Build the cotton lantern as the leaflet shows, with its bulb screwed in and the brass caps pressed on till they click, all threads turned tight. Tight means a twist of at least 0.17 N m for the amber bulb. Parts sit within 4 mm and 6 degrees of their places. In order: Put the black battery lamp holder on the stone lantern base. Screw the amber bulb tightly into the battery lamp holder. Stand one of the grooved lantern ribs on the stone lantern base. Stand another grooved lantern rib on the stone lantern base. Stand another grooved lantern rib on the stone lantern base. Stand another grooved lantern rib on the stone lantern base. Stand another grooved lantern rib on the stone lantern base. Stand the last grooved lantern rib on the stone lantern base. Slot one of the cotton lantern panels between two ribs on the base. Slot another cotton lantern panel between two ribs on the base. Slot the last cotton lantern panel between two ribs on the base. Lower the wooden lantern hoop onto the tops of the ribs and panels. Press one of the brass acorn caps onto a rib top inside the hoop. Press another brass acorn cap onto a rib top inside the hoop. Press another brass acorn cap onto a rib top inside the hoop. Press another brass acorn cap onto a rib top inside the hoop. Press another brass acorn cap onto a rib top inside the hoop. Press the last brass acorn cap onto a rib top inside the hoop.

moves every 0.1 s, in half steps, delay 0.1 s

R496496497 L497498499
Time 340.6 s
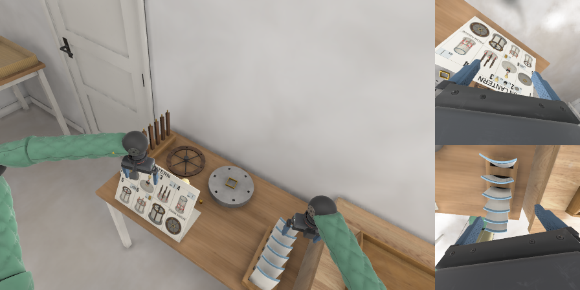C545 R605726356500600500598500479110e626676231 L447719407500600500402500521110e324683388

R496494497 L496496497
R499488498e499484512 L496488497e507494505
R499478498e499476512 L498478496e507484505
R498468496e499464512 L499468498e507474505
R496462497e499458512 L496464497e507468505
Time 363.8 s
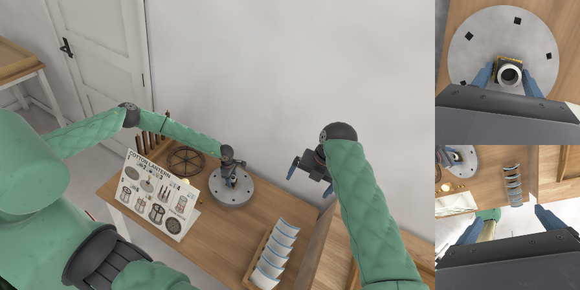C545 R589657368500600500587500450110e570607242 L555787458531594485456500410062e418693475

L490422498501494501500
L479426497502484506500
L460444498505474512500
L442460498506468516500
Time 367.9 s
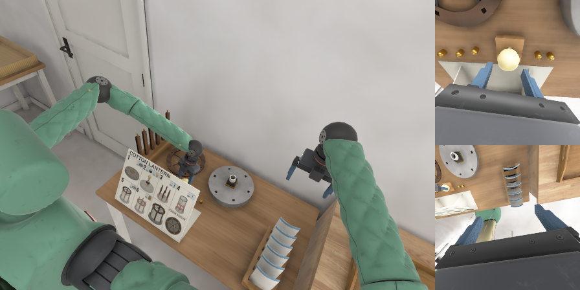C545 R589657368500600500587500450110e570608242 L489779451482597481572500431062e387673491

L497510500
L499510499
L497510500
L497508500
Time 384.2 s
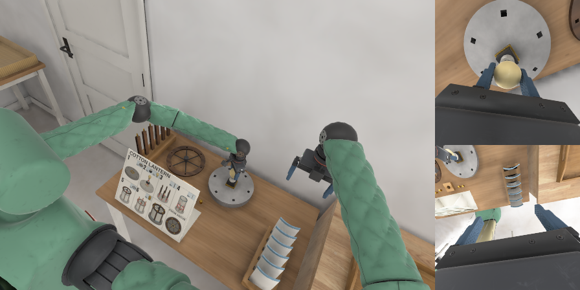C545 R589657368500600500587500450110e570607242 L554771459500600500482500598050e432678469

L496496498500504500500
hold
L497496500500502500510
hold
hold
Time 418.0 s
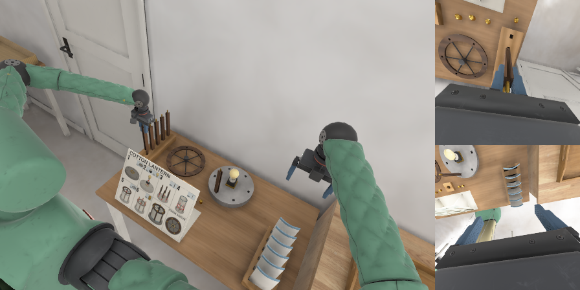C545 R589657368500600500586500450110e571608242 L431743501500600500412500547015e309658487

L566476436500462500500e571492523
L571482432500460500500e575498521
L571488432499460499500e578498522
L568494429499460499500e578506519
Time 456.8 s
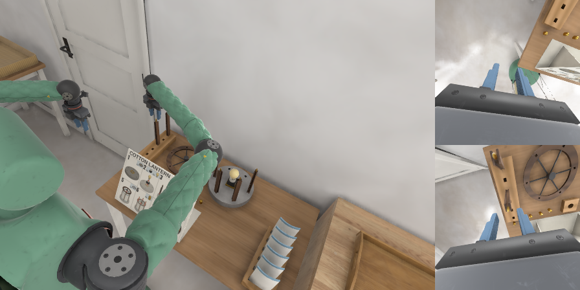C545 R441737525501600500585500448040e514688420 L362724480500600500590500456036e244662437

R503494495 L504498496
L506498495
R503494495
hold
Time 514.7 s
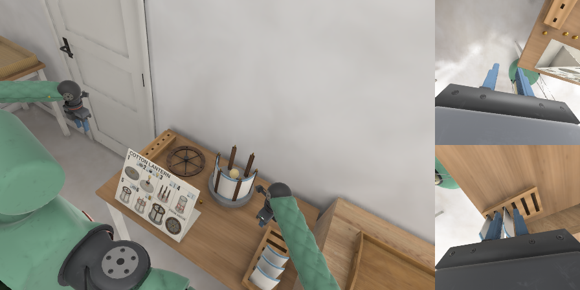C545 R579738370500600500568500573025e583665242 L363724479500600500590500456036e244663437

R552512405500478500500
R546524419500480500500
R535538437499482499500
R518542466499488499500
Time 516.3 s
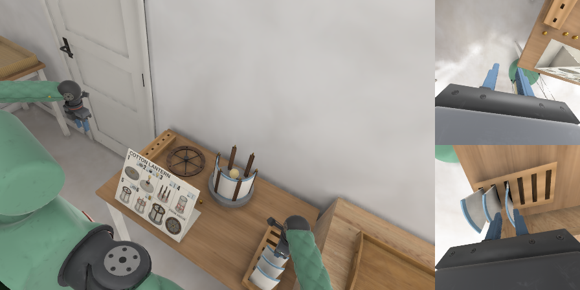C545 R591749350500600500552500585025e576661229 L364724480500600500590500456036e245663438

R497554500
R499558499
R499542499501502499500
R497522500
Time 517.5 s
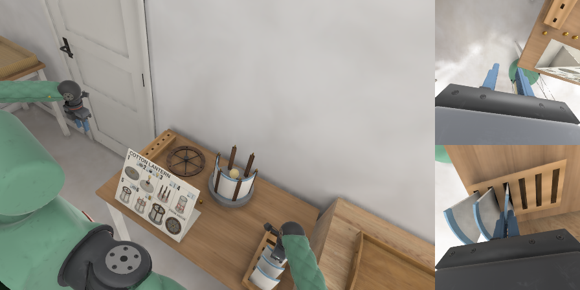C545 R591761350500600500553500585004e578662232 L364724479500600500590500456036e245663438

hold
R499472499500498500508
R497448500
R497430500
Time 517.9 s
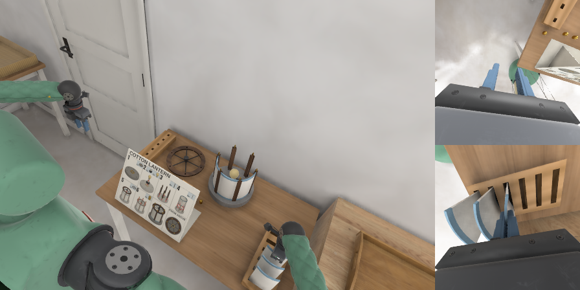C545 R591759350500600500553500585004e578662231 L364724479500600500590500456036e245663438

R497424500500504500500
R496408504500516500500e496502493 Le507498507
R492392512500530500500
R487384530500540500500
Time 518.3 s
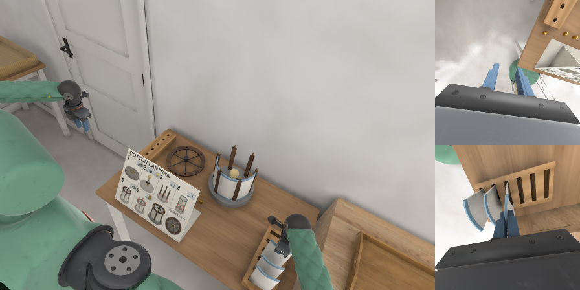C545 R590744350500600500556500583004e576660228 L364724479500600500590500456036e245662438

R480388547500542500500
R474406564500542500500
R470414575500542500500
R465426584500540500500
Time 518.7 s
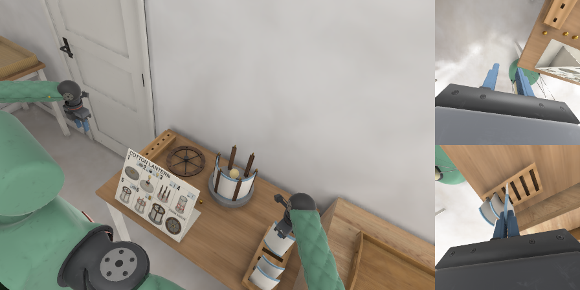C545 R586720361500600500579500561004e581662237 L364724479500600500590500456036e245662438

R464434589500540500500
R462442593500540500500e546508612
R460450597500540500500e543502617
R459458598500540500500
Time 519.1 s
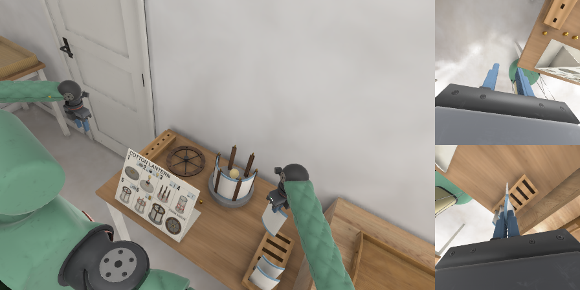C545 R579708380500600500593500536004e589663257 L364724480500600500590500456036e245662438

R459462601500540500500
R457466605500540500500
R459470604501540499500
R459472604501542499500
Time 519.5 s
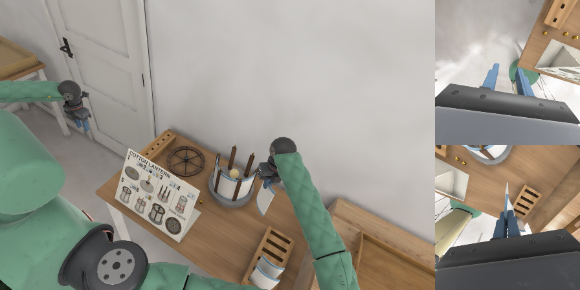C545 R572701399500600499599500511004e594664276 L364724480500600500590500456036e245662438

R459474601503540500500e508494624
R457474602501540501500
R459474604500540500500
R460476603501540499500
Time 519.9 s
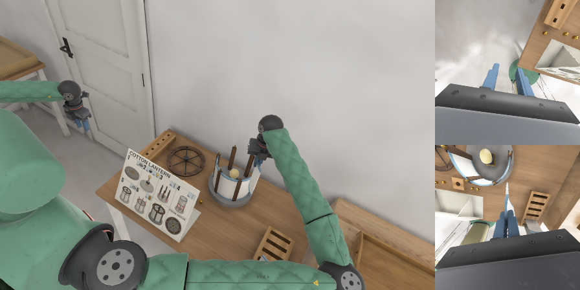C545 R563696421500600500598500482004e595663301 L363724480500600500590500456036e244662437

R459476604501540499500
R459478604501540499500e480492622
R459480604500540500500e475490622
R460482605503542500500e469490621
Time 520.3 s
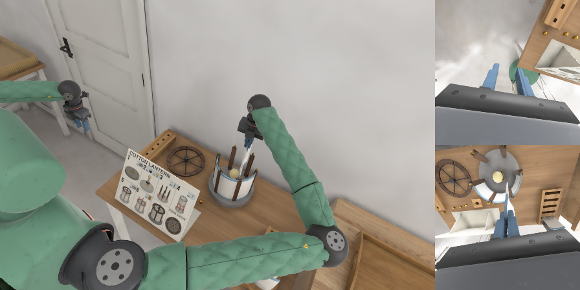C545 R555692443500600499589499455004e593662325 L363724480500600500590500456036e244662437

R460488603503540500500e465492614
R460494603501540499500
R462502598500540500500
R465514590501536501500
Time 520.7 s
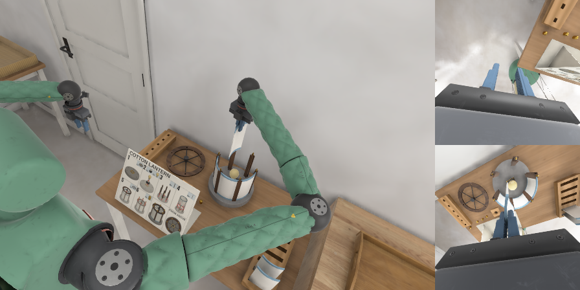C545 R546690465500600500572499431004e586659347 L363725480500600500590500456036e244663437

R473530572503532500500
R486540539501520499500
R497540511501510499500
R502522496e495510510
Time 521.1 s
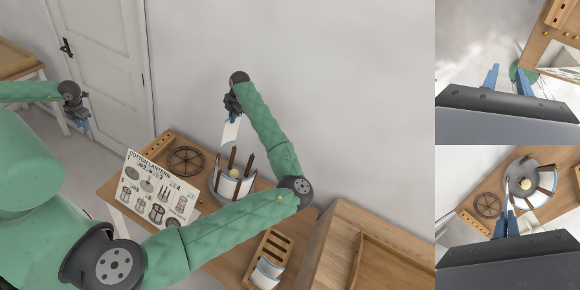C545 R540696481500600499555499417004e580661362 L363725480500600500590500456036e244662437

R502506493
hold
hold
hold
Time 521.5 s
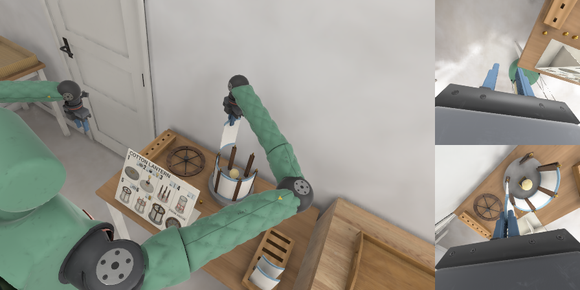C545 R540699481500600500555500416004e580662361 L363724479500600500590500456036e244662437

hold
R503498495
R505498493
hold
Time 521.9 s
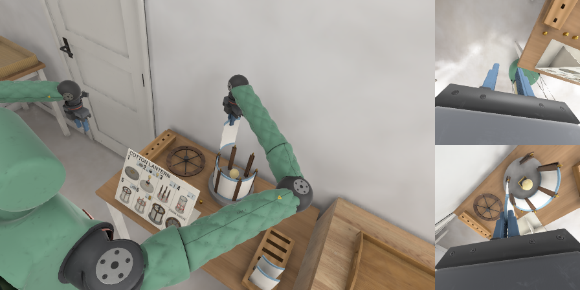C545 R540699481500600500555500416004e580662361 L363724480500600500590500456036e244662437

R502496496
hold
hold
R500498497
R499502496
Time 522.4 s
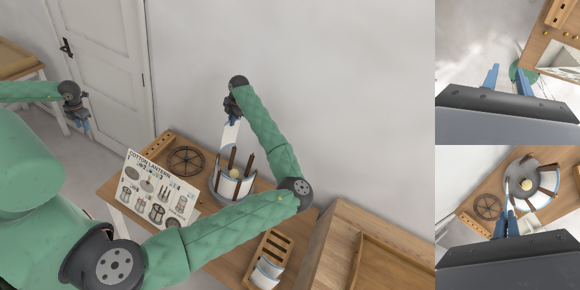C545 R540699481500600500555500416004e580662361 L363724480500600500590500456036e244662437

R499506496
R499508496
R500508497
R500510497
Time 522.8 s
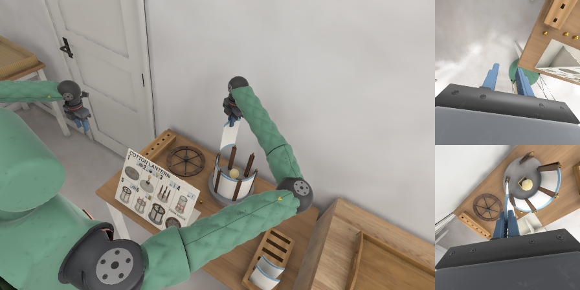C545 R540701480500600500555500416004e580663361 L363724480500600500590500456036e244662437

R500510497
R499508496
R502508496
R502508496
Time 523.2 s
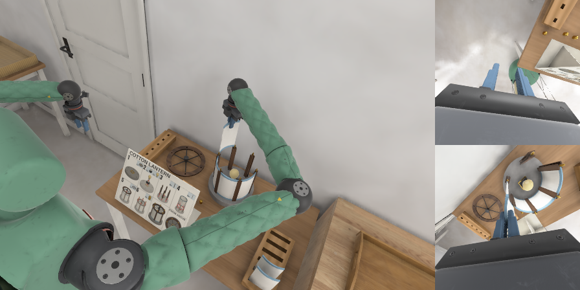C545 R540703480501600500555500416004e580664361 L363724480500600500590500456036e244662437

R502508496
R500508497
R500508497
R500508497
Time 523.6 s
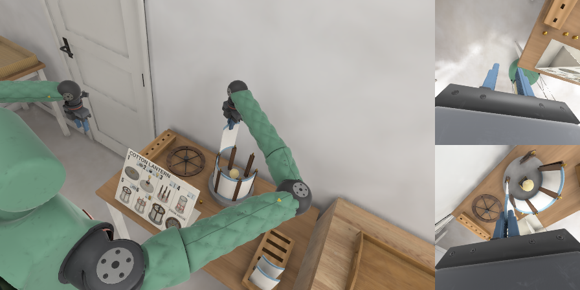C545 R540705480500600500555500416004e580665361 L363724480500600500590500456036e244662437

R500508497
R500508497
R502508496
R502508496
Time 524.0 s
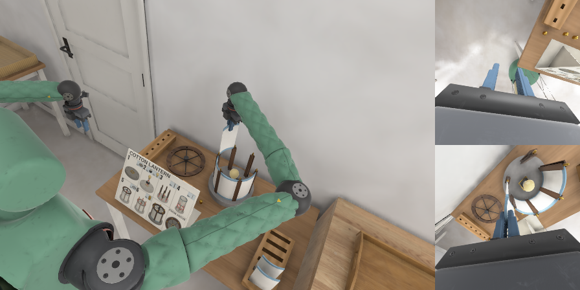C545 R540708481500600500555500416004e580667361 L363724480500600500590500456036e244662437

R502506496
hold
hold
hold
R500534497
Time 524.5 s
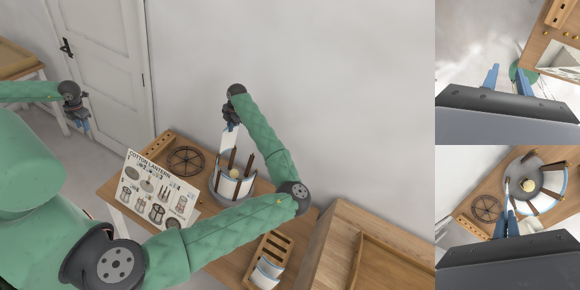C545 R540709480500600500555500416004e580667360 L363724480500600500590500456036e244662437

R500572497e494532508
R502600496e494542505
R503602497
R500612497
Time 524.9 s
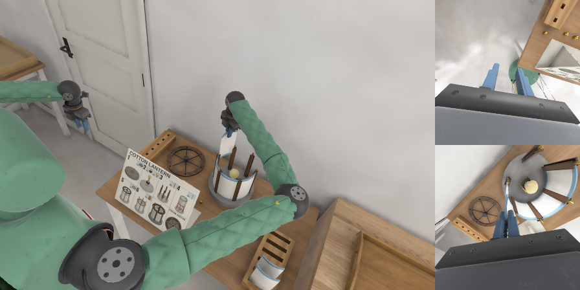C545 R540721481500600500555500416004e580672360 L363724480500600500590500456036e244663437

R500604497
R499592496e487546512
R499580496e487540512
R500558497e486532515
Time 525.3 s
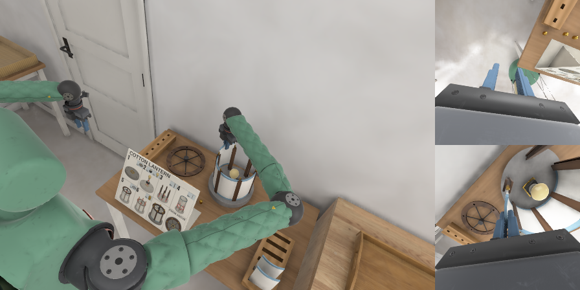C545 R540745480500600500555500416004e579684360 L363724480500600500590500456036e244662437

R500540497500502500518e488526513
R500518497e491512514
hold
hold
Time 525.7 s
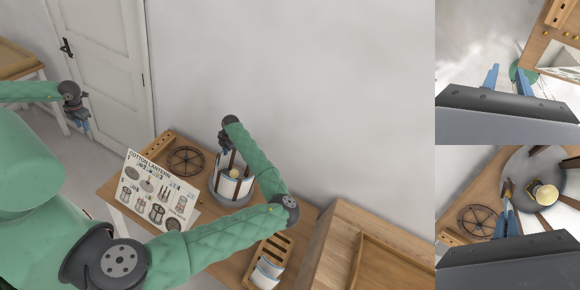C545 R540753480500600500554500416010e578687360 L363724480500600500590500456036e244662437

R500490497
R500464497
R502434496501500501504
R505422482501504501500
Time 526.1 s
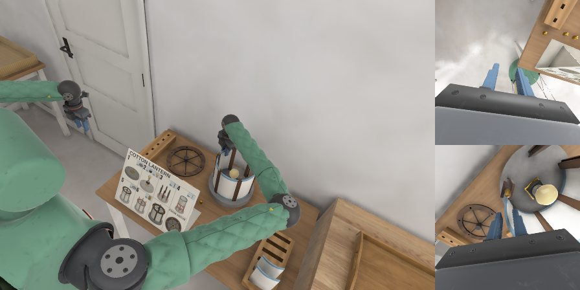C545 R540751480500600500554499416022e579686360 L363724480500600500590500456036e244662437

R512426462500512500500
R521442433500518500500e524476457
R528458411500522500500e532480431
R534470394500524500500e536486411
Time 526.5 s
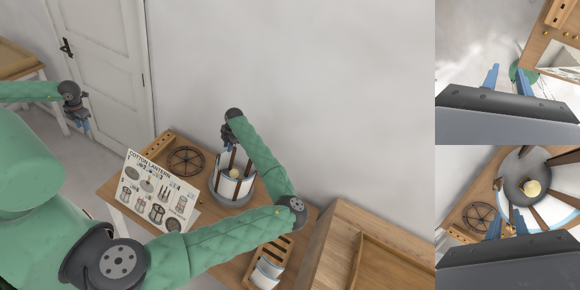C545 R543736471500600500546500411026e585679348 L363724480500600500590500456036e244662437

R535480391500522500500
R535486392499522501500
R533490390499524501500
R532492389499524501500
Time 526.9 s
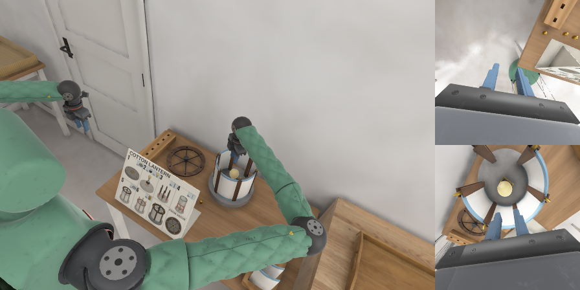C545 R549732452500600501533500406026e590678332 L363724479500600500590500456036e244662437

R533494387500524500500e517490399
R535498389500524500500
R535498389500524500500
R535500389499524501500
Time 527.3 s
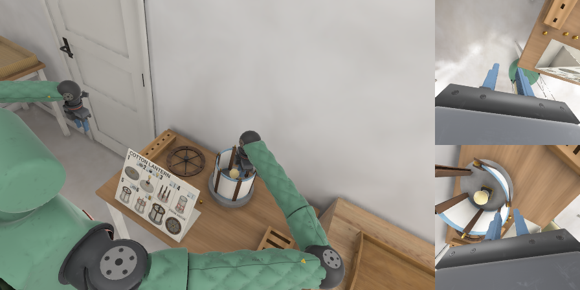C545 R556731430501600501517501401026e594675309 L363724480500600500590500456036e244662437

R535500392499522501500
R533500390499522501500
R533500387500524500500
R533500390500524500500
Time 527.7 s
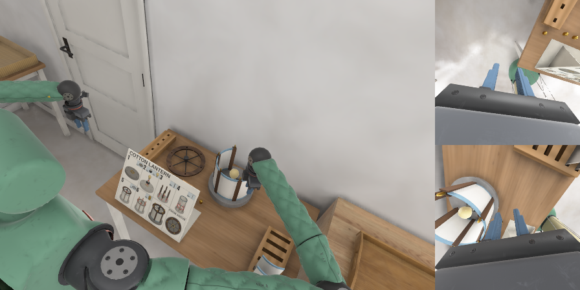C545 R563732408500600500500500400026e594674285 L363724480500600500590500456036e244662437

R533500390500524500500
R532502391499522501500
R532504391499522501500
R533506390500524500500
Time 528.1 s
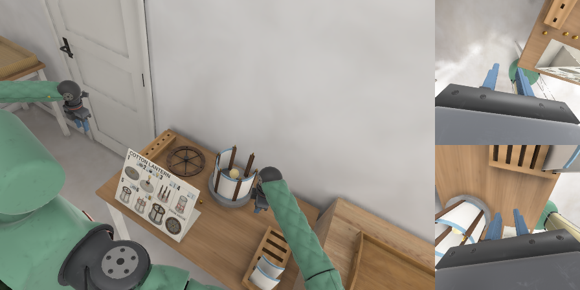C545 R570732386500600500483500401026e590670261 L363724479500600500590500456036e244662437

R532508391500524500500
R533510390500524500500
R532514391500522500500
R530520396500522500500
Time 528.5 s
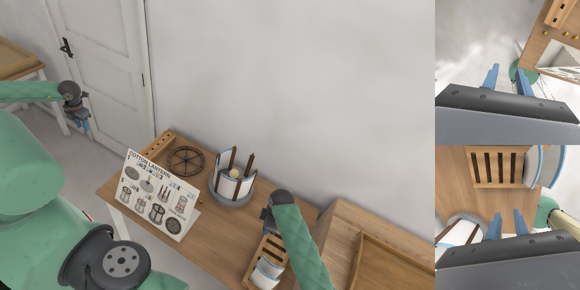C545 R577734364500600501467500406026e581663238 L364724479500600500590500456036e244662438

R530526401499524499500e455478425
R525538414497522500500e462486440
R518546436500518500500
R511546464500510500500
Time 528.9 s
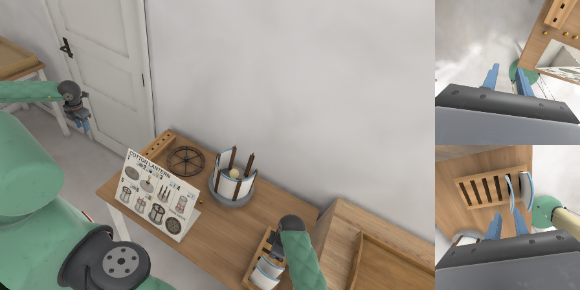C545 R583740344500600500452500412026e571658221 L363724479500600500590500456036e245663438

R504540486500506500500
R499522499
hold
hold
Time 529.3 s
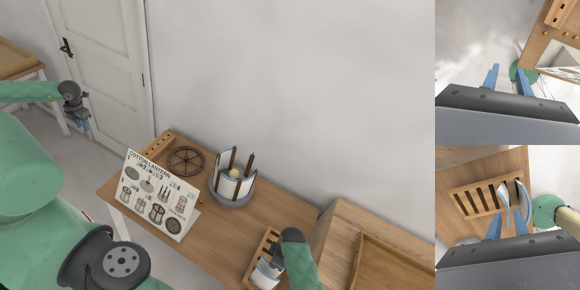C545 R585749339500600500447500415026e570657219 L364724480500600500590500456036e245662438

hold
hold
hold
R497498503
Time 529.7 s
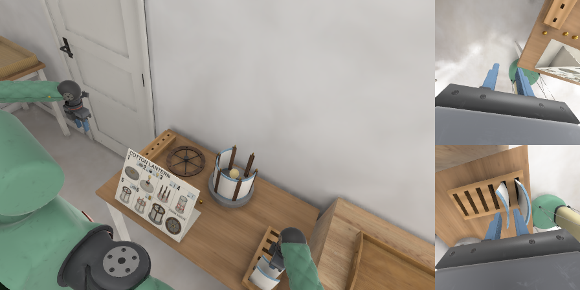C545 R584749339500600500447500415026e570657219 L364724479500600500590500456036e245662438

hold
R497496500
hold
hold
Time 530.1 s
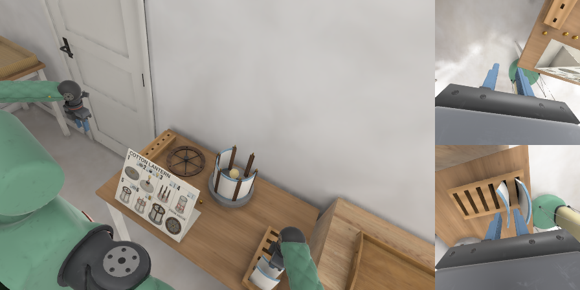C545 R584749340500600500448500415026e570657219 L364724480500600500590500456036e245662438

R497518497
R499538496
R499546496
R499540499500502500500
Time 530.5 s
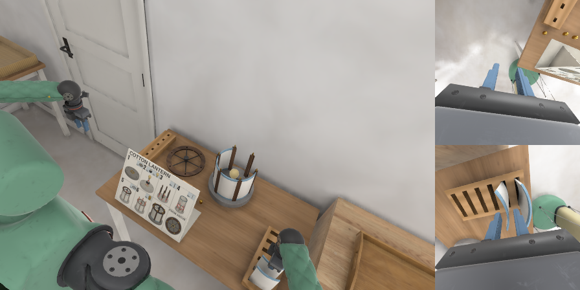C545 R584753339500600500448500415026e570657220 L363724479500600500590500456036e245662438

R497532500
R497522500
R499510499
hold
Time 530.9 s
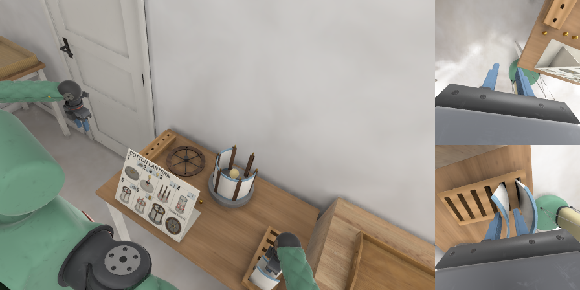C545 R584760339500600500447500415026e572658222 L364724479500600500590500456036e245662438

hold
R499496499500500500480
hold
hold
hold
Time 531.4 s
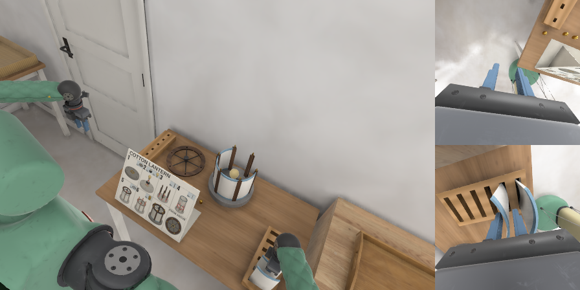C545 R584760339500600500447500415012e572658222 L364724479500600500590500456036e245662438

hold
hold
R497474497
R499450499
R499434499
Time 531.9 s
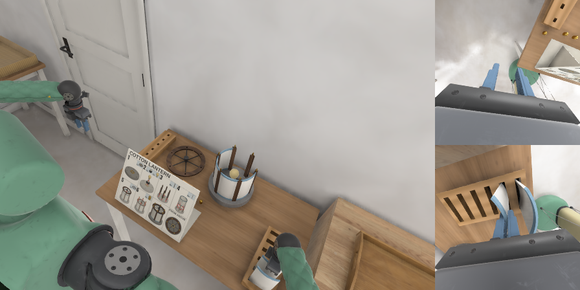C545 R584759339500600500447500415004e572658222 L364724479500600500590500456036e245662438

R497432503500496500500
R497426511500486500500
R497424527500474500500e510514515
R497430545500466500500
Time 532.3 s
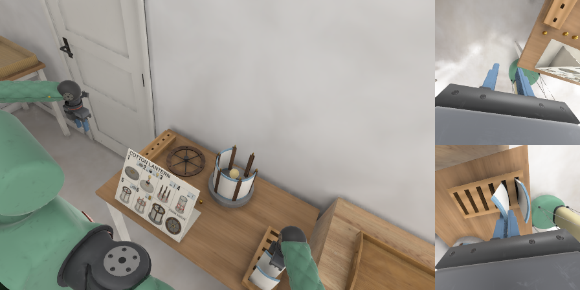C545 R584745340500600500450500413004e570656219 L364724479500600500590500456036e245662438

R498436561500462500500
R498446566500460500500
R496450568500460500500
R494452572500460500500
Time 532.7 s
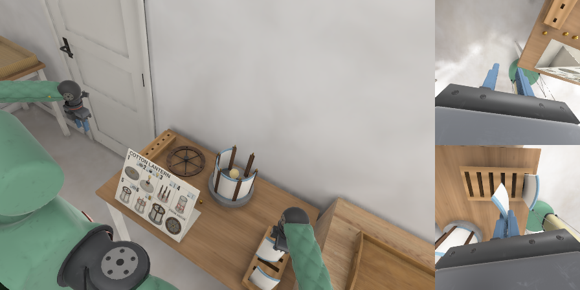C545 R584733351500600500474500403004e575660226 L364724480500600500590500456036e245662438

R496454571500462500500
R496456573501462499500
R496460573501462499500
R496460576500460500500
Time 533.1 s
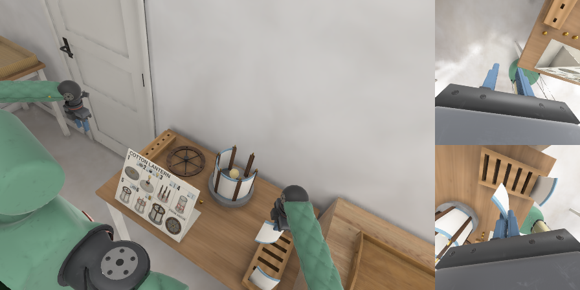C545 R583724366500600500502500400004e582663240 L364724480500600500590500456036e245662438

R496460576500462500500
R497460578500462500500
R497462575500462500500
R497464575500462500500e526506589
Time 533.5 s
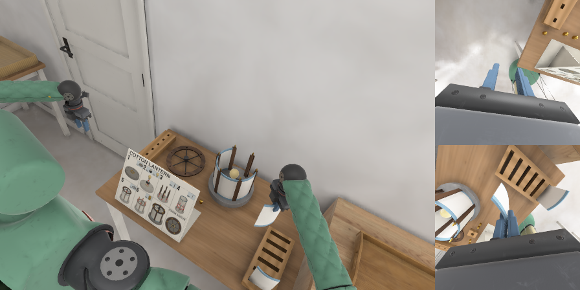C545 R583716382500600500529500404004e589666256 L364724480500600500590500456036e245662438

R496464576501460499500e523500592
R494462578501460499500
R496464576500462500500
R495464579500462500500
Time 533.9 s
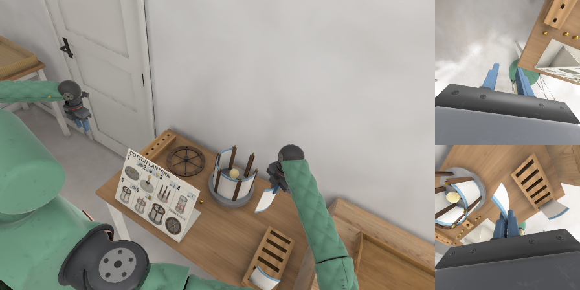C545 R582708400500600500558500418004e594666277 L364724480500600500590500456036e244662437

R497466578501462499500
R497466578501460499500
R497466575500460500500
R497466578500460500500e503492594
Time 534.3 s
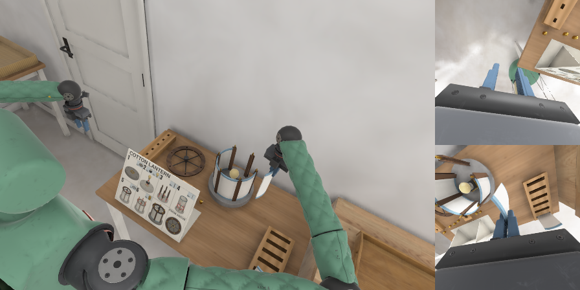C545 R582703415500600500575500434004e595666290 L364724480500600500590500456036e244662437

R498468576501462499500 Le508498512
R498468579501462499500
R497470578501462499500
R497478578500462500500
